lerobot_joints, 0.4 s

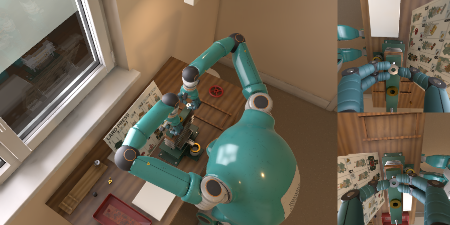R joints 118 73 -72 126 -70 90 80, 383 -150 280, -1 1 -100, -100 -1 1, 13, tips 0 -16 129, 12 12 130, -12 15 131. L joints 128 48 -79 114 -70 86 93, 382 15 279, 0 0 -100, 100 -1 0, 13, tips 0 16 129, 12 -14 130, -12 -14 130. Torso joints 409. Base. Camera -7 602 1511, 31 -45 -84, -84 -55 -1
{"right_j1.pos": 118.0, "right_j2.pos": 72.7, "right_j3.pos": -71.6, "right_j4.pos": 126.0, "right_j5.pos": -69.8, "right_j6.pos": 90.2, "right_j7.pos": 80.3, "right_grip.pos": 10, "right_thumb_x.pos": 0.0, "right_thumb_y.pos": -16.2, "right_thumb_z.pos": 129.1, "right_index_x.pos": 11.5, "right_index_y.pos": 12.4, "right_index_z.pos": 130.4, "right_middle_x.pos": -11.5, "right_middle_y.pos": 14.8, "right_middle_z.pos": 130.9, "left_j1.pos": 128.2, "left_j2.pos": 48.3, "left_j3.pos": -78.9, "left_j4.pos": 114.2, "left_j5.pos": -70.2, "left_j6.pos": 85.6, "left_j7.pos": 92.7, "left_grip.pos": 10, "left_thumb_x.pos": 0.0, "left_thumb_y.pos": 16.2, "left_thumb_z.pos": 128.8, "left_index_x.pos": 11.5, "left_index_y.pos": -14.3, "left_index_z.pos": 130.3, "left_middle_x.pos": -11.5, "left_middle_y.pos": -13.9, "left_middle_z.pos": 130.2, "t1.pos": 408.9, "forward.pos": 0.0, "left.pos": 0.0, "turn_left.pos": 0.0}

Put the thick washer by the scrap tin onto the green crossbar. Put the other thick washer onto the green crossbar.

{"right_j1.pos": 116.7, "right_j2.pos": 72.5, "right_j3.pos": -72.2, "right_j4.pos": 126.8, "right_j5.pos": -71.4, "right_j6.pos": 89.1, "right_j7.pos": 80.6, "right_grip.pos": 0, "right_thumb_x.pos": 0.0, "right_thumb_y.pos": -11.3, "right_thumb_z.pos": 126.6, "right_index_x.pos": 11.5, "right_index_y.pos": 9.1, "right_index_z.pos": 129.0, "right_middle_x.pos": -11.5, "right_middle_y.pos": 8.9, "right_middle_z.pos": 128.2, "left_j1.pos": 127.3, "left_j2.pos": 48.1, "left_j3.pos": -79.5, "left_j4.pos": 115.1, "left_j5.pos": -71.6, "left_j6.pos": 84.6, "left_j7.pos": 93.4, "left_grip.pos": 0, "left_thumb_x.pos": 0.0, "left_thumb_y.pos": 11.7, "left_thumb_z.pos": 126.3, "left_index_x.pos": 11.5, "left_index_y.pos": -10.1, "left_index_z.pos": 128.4, "left_middle_x.pos": -11.5, "left_middle_y.pos": -9.9, "left_middle_z.pos": 128.4, "t1.pos": 409.0, "forward.pos": -0.1, "left.pos": 0.1, "turn_left.pos": 0.0}
